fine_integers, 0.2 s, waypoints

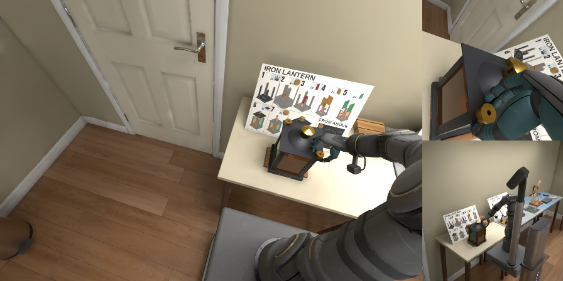R 413 -80 195, 0 -1 -100, 72 69 -1, 32, tips 13 17 104, 20 62 105, 5 62 105. Base. Head 16 56. Camera 8 178 748, 54 15 -83, 28 -96 0
41306,-7986,19466,-12372,-28873,134,3246,1279,1680,10448,1998,6197,10521,494,6175,10505,0,0,0,2800,9784

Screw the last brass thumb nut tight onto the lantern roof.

41303,-8029,19549,-3114,-31234,28,3287,1292,1655,10449,1996,6258,10519,491,6181,10501,-8,5,2,2787,9780
